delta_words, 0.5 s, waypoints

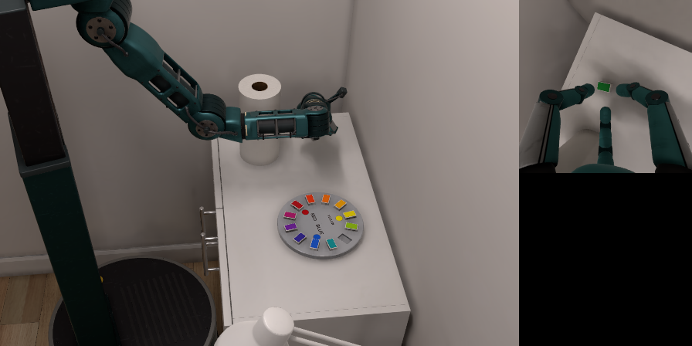R 159 1194 1445, 11 86 50, 8 49 -87, 38, tips 0 -28 153, 24 14 152, -24 14 152. Base. Camera 1255, 0 69 73, 100 0 0

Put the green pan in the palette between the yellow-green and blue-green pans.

R left 3 down 11 away 13 tipaway 5 cw 5 tipleft 7 open 1t500501500i500500500m500500500 B500500500
